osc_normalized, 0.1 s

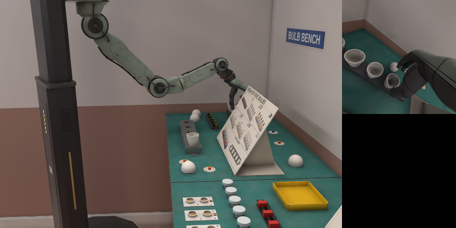R 784 -213 119, 0 0 -100, 87 -49 0, 72, tips 20 11 149, 31 101 150, 8 102 150, -14 48 80. Base. Camera -460 -1529 593, 50 82 -28, 85 -53 -2

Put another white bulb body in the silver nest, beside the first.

[0.002, 0.001, -0.055, 0.000, 0.000, 0.000, -0.16, 0.000, 0.024, 0.000, 0.000, -0.016, 0.000, 0.000, -0.020, 0.000, 0.000, 0.000, 0.000, 0.000, 0.000, 0.000]
